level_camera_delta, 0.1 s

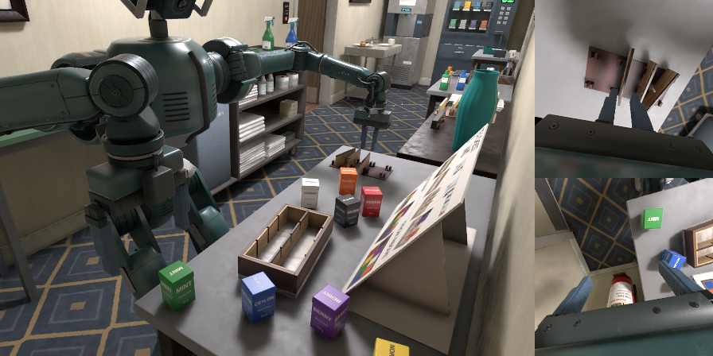R -154 297 405, 1 100 -1, 55 0 84, 110. L 344 431 1136, -1 100 0, -87 -1 49, 22. Base. Camera 516, 1 44 90, 100 -2 0

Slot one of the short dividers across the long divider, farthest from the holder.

R500500500 L501518499499500499500 B500500500
